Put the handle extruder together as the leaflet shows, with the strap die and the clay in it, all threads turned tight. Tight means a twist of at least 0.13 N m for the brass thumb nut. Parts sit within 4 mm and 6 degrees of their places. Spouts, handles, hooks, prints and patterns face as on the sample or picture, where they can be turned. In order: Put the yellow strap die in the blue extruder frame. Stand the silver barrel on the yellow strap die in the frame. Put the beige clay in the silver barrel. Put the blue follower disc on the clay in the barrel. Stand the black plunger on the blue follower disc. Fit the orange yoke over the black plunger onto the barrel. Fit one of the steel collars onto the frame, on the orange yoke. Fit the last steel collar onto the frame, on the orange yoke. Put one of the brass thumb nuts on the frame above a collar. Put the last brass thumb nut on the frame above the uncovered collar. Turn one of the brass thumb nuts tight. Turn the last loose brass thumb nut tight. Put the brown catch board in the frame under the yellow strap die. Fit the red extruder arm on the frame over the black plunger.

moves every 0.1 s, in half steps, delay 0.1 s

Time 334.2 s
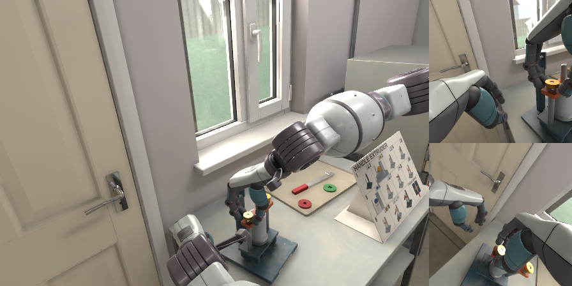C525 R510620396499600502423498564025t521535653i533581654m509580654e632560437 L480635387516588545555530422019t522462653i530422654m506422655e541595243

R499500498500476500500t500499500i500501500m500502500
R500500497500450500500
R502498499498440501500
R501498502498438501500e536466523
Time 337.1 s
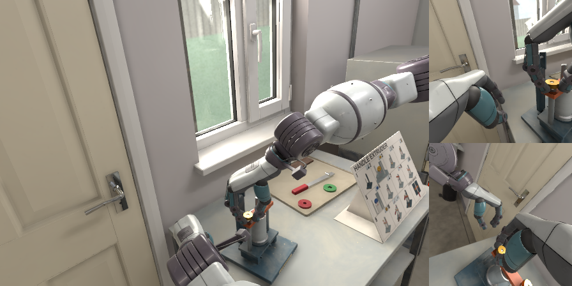C525 R510621395498600501402498522012t520539652i534569654m510573654e640553442 L480635387516588545555530422019t522462653i530422654m506422655e541595243

R498500501500534500500
R498502501502542499500
R498502501502544499500t510535486m498482491e469516486
R500502503500544497500
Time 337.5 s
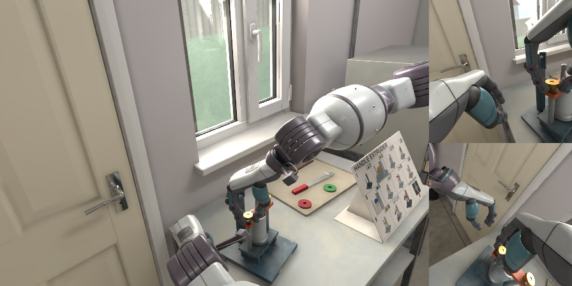C525 R510620395498600502414497551012t515539652i534567654m510575654e635557440 L480635387516588545555530422019t522462653i530422654m506422655e541595243

R501502504500542497500t514535486m497480491
R501502504500528497500
hold
Rt516535486
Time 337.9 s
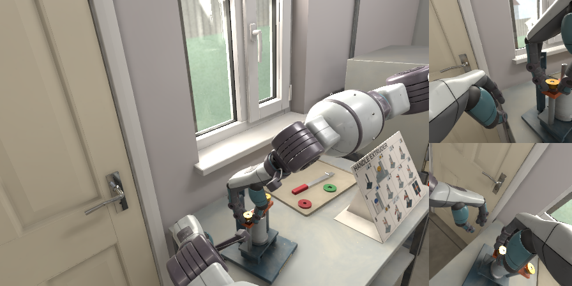C525 R510620395499600502423498563012t515539652i533566653m508575654e631560437 L480635387516588545555530422019t522462653i530422654m506422655e541595243

hold
Rt512526491i497490495m500485493
Rt504510498i499496499m500495498
R502502506500502500500t499500500i500501500m500501500
Rt499500500
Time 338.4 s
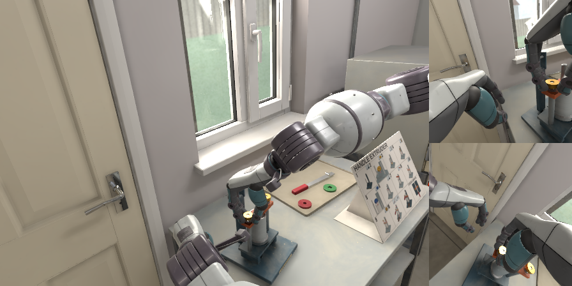C525 R509620395499600502423498564014t515537652i534567654m508576654e631560437 L480635387516588545555530422019t522462653i530422654m506422655e541595243

Rt500500499i500501500m500501500
Rt501500500m500501500
Rt501498500i500503500m500503500
Rt503496500i500509500m500506500
Rt506497500i501514500m501504500
